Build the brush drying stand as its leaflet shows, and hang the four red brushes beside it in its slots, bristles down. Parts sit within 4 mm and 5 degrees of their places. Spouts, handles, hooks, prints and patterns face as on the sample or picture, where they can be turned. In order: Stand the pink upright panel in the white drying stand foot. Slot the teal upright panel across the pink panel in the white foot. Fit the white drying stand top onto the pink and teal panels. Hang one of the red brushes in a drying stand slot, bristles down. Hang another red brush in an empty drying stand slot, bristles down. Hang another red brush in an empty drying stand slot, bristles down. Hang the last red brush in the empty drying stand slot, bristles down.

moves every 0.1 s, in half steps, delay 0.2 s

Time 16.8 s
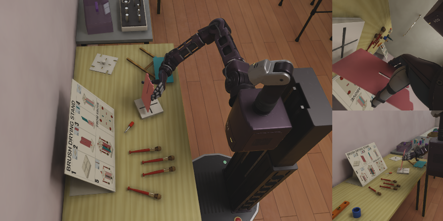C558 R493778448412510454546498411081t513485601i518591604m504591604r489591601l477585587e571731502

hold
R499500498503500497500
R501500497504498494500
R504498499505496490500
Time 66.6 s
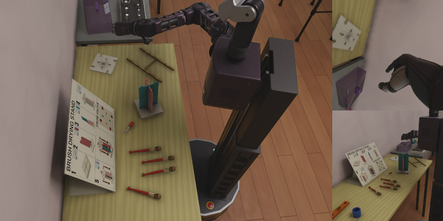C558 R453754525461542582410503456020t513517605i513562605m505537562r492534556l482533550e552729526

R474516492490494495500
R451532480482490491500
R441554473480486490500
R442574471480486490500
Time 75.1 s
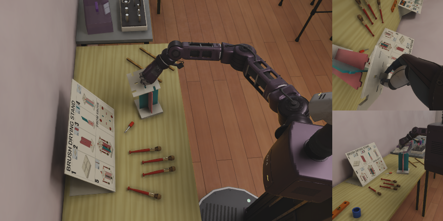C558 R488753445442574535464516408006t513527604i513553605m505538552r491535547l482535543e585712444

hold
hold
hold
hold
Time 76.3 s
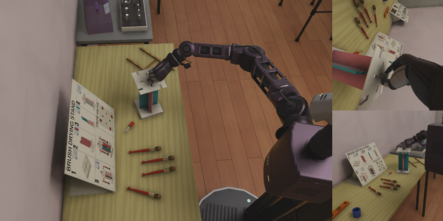C558 R495753448428566521470498405006t513527604i513553605m505538552r491535547l482535543e595715446

hold
R502500499
R502502499
R501506497
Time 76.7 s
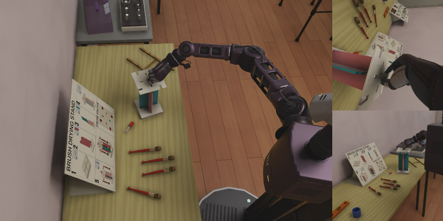C558 R495753448428566521470498405006t513527604i513553605m505538552r491535547l482535543e595715446

R501508496
R499508496
R499508498
R501510497499498498500
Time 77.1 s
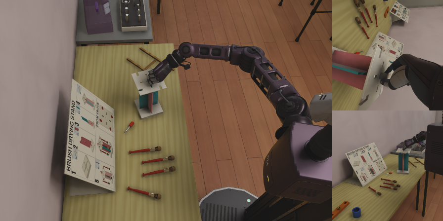C558 R495755448428566521470498405006t513527604i513553605m505538552r491535547l482535543e595716446

R501510497
R501510497
R499508498
R499508498
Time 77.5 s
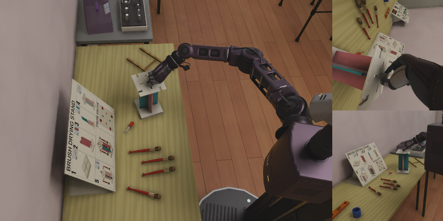C558 R494758448428567520471498404006t513527604i513553605m505538552r491535547l482535543e594717445

R501508497
R501510497
R501510497
R501508497
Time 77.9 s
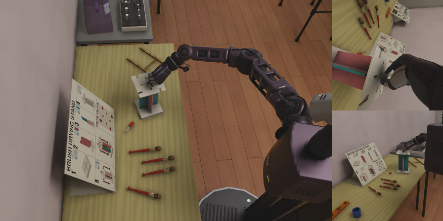C558 R494760448428567520471498404006t513527604i513553605m505538552r491535547l482535543e594718445

R501510497500500500500
R501514497t504517494r500501500
R501516497
R499512498
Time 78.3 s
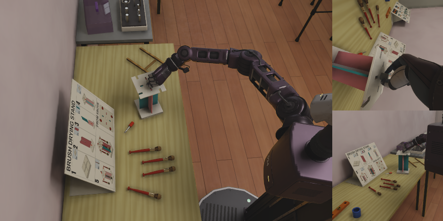C558 R495762448428566520470497405006t512527604i513553605m505538552r491535547l482535543e593720445

hold
R499510498
R499510498
hold
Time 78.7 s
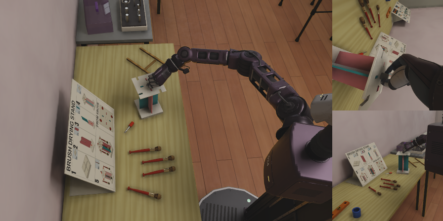C558 R494762448428566520470497405006t512527604i513553605m505538552r491536547l482535543e593720444

R499500498
hold
hold
R499502498500500500500
hold
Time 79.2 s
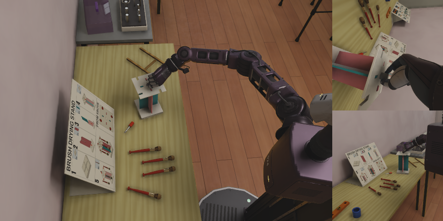C558 R494762448428566520471497404006t513527604i513553605m505538552r491536547l482535543e593720444

hold
R499500498
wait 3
Rt502511497i501490497
Rt500502500i500498500
Rt500498500i500502500
Rt500496500i500504500
hold
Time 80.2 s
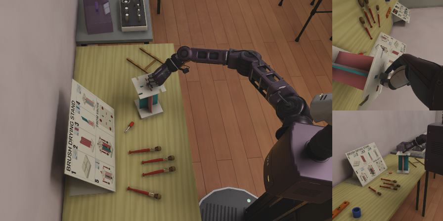C558 R494762448428566520471497404008t513526605i513554605m505538552r491536547l482535543e593720444

hold
Rt500497500m500499504r500499503l500499501
Rm500499505l500498505
R501498497498500501500m500500505r500498504l500499503
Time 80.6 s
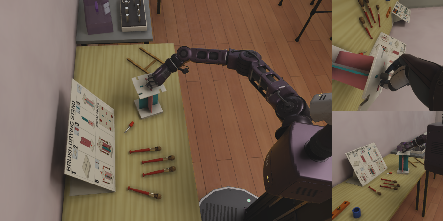C558 R494762449428566520470497405013t513522605i513557605m505538553r491535548l482535543e593720444

R503502497494500502500m500500505r500499504l500500502
R505506496492500503500m500500505r500499504l501500501
R503510497492500503500m500499503r500500504
R501512496492500503500m500500502r500500502l500500501
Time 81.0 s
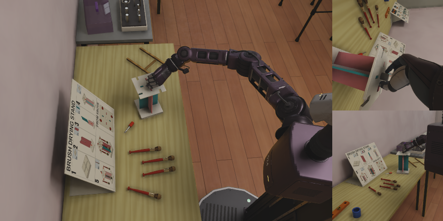C558 R495763448427566518471494405014t513521605i513558605m505537560r491534553l482533546e593721444

R501518496l500500501
R501520497l500500501
R501522497t504500500l500500501
R499522498t506500500l500500501
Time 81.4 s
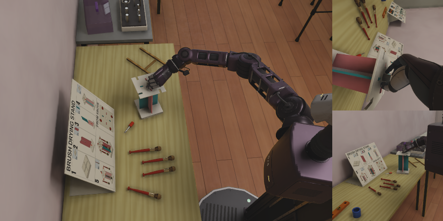C558 R495764448426565516470490405014t508521604i512558605m506537562r491534555l482533548e593723443

Rt508499500l500500501
Rt509499501
Rt510499501l501500501
Rt511499501
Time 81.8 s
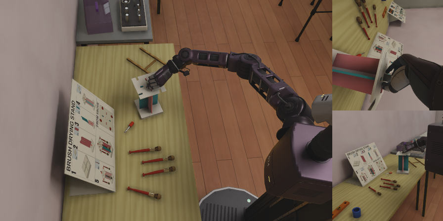C558 R495764448425565516470489405014t507521604i512558605m506537562r491534555l482533549e593723443

R499522496t512499501
R499526496t513499501
R499530496t514499501
Rt516499501
R497530497t517499501
Rt518499501i502498501
Rt519499500i502498500
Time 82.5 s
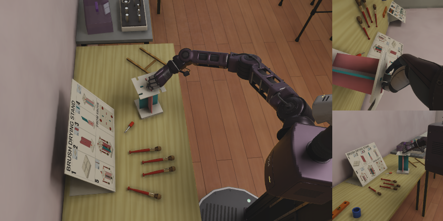C558 R495764448425564516470490405014t507522604i512558605m506537562r491534555l482533549e593724443

R497530497t520498500i502498500
R497534497t521499500
R497536497t522499500
Rt523499500
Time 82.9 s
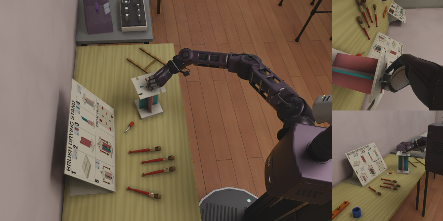C558 R495764448425564516471490405014t508521604i512558605m506537562r491534555l482533549e593724443

Rt524499500
hold
Rt525499499
R497532497t526495499i503501500
R497526497i503502500m500500501
R497514499t526495499i503503500
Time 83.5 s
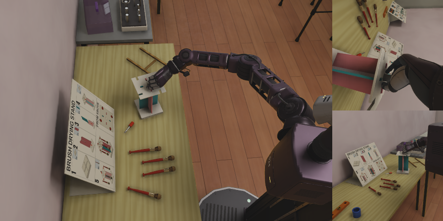C558 R495765448425564517470490405014t507521604i512558605m506537562r491534555l482533549e593724443

R499498498
R501476497t524495500i501503501
R503446495499500496500t520495499i498501500
R499436484502498493500t499500501
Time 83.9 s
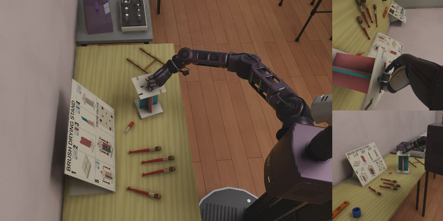C558 R494763448426565516471491405018t516518604i515561605m505537563r491534555l482533549e594722444

R491452459508496487500t486508500i499494499m500500499
R486480431508492479500t485516498i500488497m500500497r500500498l500500498e472474499
R484504406500486475500t491502500i500499500m499500500r500500501l500500501e461488490
R489520396491480473500i499503501m500500501r500500501e456502483
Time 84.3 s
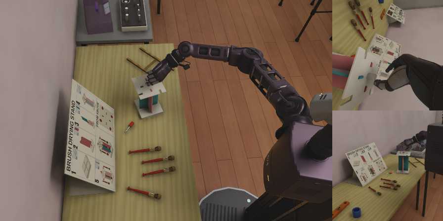C558 R494753443431570517472496404015t519520604i514558605m506537562r491534555l482533549e592716445

R494532394489480474500l500500501
R501538396491480473500
R508544396492480471500t499499500
R511546399494480470500
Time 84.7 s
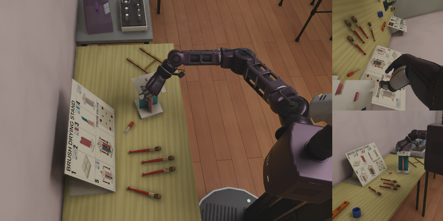C558 R492757424442581507483496402015t514521605i513558605m505537562r491534556l482533550e584716442

R515550400497482472500
R520552403499482473500e458516468
R525554405499482473500e454516465
R528556406501480472500
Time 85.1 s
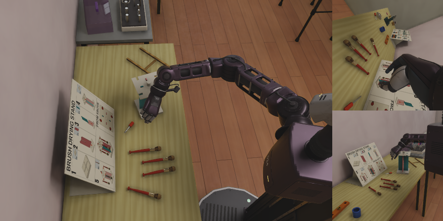C558 R495769400463593496497494400016t513520605i513559605m506537562r491534556l482533550e572721434

R529560408505480471500
R531564410508482472500
R534566411508482474500
R532566418509482476500
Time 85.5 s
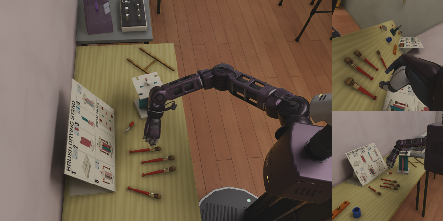C558 R500780383481598493508495400016t513520605i513559605m506537562r491534556l482533550e565725427

R530564427510484478500
R523552444509488484500
R515528468506494492500
R505508490
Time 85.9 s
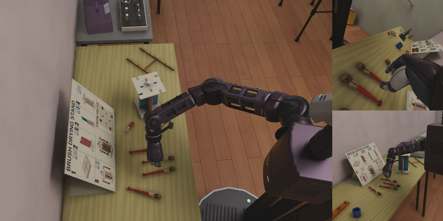C558 R507794367499600498520499402016t513520605i513559605m506537562r491534556l482533550e557731414

hold
hold
R501512497
R501528497
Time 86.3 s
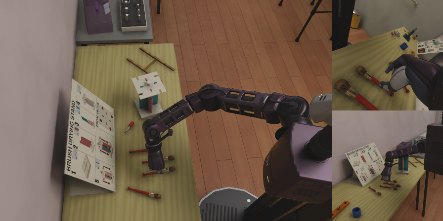C558 R509798363503600501523500403016t513520605i513559605m506537562r491534556l482533550e555733411

R502540499500498500500e498512482
R502540499
R499532498
R502524499501500502500t500505500i500495500
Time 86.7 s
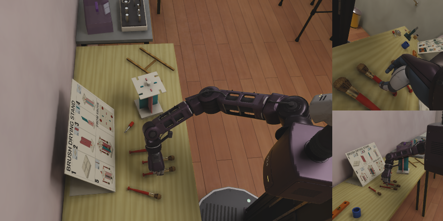C558 R509804363503600501524500403016t513520605i513559605m506537562r491534556l482533550e555736407

R502518499
R502512499t500505500i500495500
R501506497t500504500i501495500
Rt500504500i501495500
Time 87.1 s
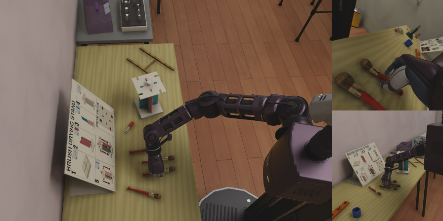C558 R508809363503600501524500403010t513524605i513555605m506537562r491534556l482533550e555738405

Rt500504500i501495500
Rt500505500i500495500
Rt500503499i500496499
Rt501507497i501492497m500500498r500500498l500500499
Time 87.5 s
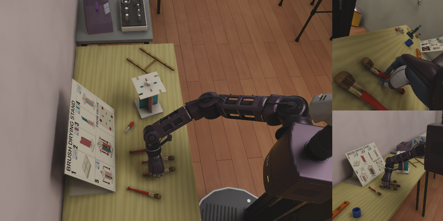C558 R509810363503600501524500403004t513527605i514550606m506537562r491534556l482533550e555738405

Rt501512496i502488495m500500497l500500498
Rt501512496r500500497l501500498
R501494497t501513496i502489496m500500497l501500498
R501486497r500500498l501501498
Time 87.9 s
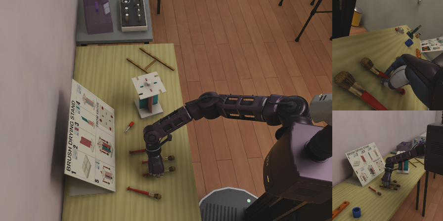C558 R508810363503600501524500403003t513528604i513548605m506537561r491534554l482533549e555738405

R501472497m500500497r500500498
R502460499r500500498l500500498
R502452499
R502454499m500500498r500500498l500500498
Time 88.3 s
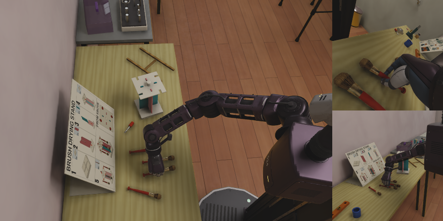C558 R508806363503600501524500403002t513528604i514548605m506537557r492534551l482534546e555736408

R501470497
hold
Rm500500498r500501498l500501499
hold
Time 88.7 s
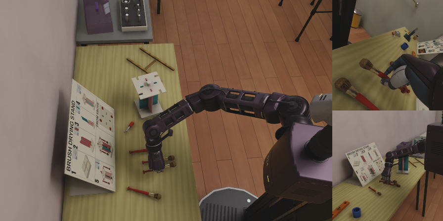C558 R509798363503600501524500403002t513528604i514548605m506537555r492533549l482534544e556733411

hold
hold
R501500497
hold
R501500497
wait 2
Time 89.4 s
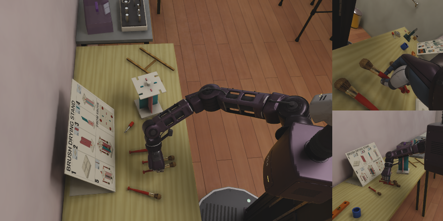C558 R508798363503600501524500403002t513528604i514548605m506537553r492534548l482535543e555733410

R496488499503506508500
R489478499508512516500
R485470505512516523500e511470539
R482468510513518527500
R480468517514520529500
